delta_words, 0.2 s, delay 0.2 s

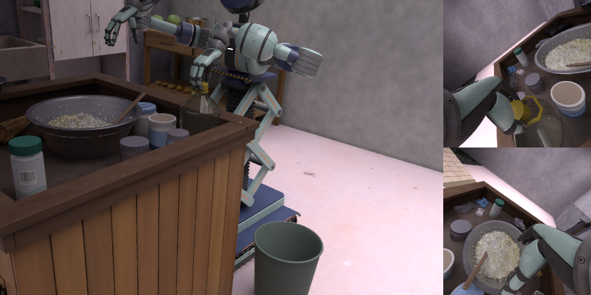R -360 272 1632, 0 100 0, -67 0 -74, 96, tips 15 -12 123, 21 106 124, 4 106 125, -13 107 122. L -52 383 1474, -1 100 -2, 64 3 77, 41, tips 16 -19 124, 21 -74 125, 4 -76 125, -12 -70 122. Camera 1386, 3 39 92, 100 -7 0

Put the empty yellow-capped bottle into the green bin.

R right 0 tipaway 0 L left 7 up 20 near 5 close 16t502468491i499520495m500513497r500502500
